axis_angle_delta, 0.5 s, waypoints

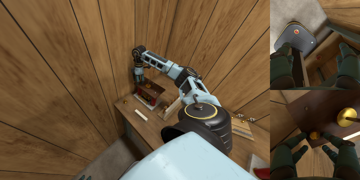R 495 -430 933, 0 1 -100, -91 41 0, 38, tips 19 -27 131, 19 27 131, -19 26 131, -19 -26 131. L 240 171 709, 11 -37 -92, 67 -65 34, 112, tips 19 66 131, 19 -66 131, -19 -66 131, -19 66 131. Base. Head -42 45. Camera 112 -56 1374, 53 -47 -71, -67 -74 0

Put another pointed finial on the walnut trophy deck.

right position: -2.2 0.7 10.2; rotation: -0.14 0.00 -0.99 2.7; gripper: 3.8; thumb: 0.0 0.0 0.0; index: 0.0 0.0 0.0; middle: 0.0 0.0 0.0; ring: 0.0 0.0 0.0
left position: 0.0 0.0 0.0
base: 0.0 0.0 0.0
